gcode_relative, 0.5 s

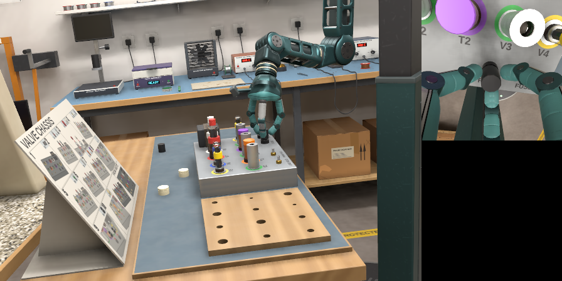R 186 323 98, 9 3 -100, 36 -93 1, 26, tips 0 -22 153, 18 10 153, -18 10 153. Base. Camera -509 1491 452, 59 -77 -26, -81 -58 -10

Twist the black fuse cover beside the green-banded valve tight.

G91 G1 X-0.1 Y0.0 Z0.4 A-4.2 B0.5 C50.4 S17.4
M100 (thumb) 0.0 5.8 -1.0
M100 (index) -5.1 -3.3 -1.1
M100 (middle) 5.4 -2.7 -1.1
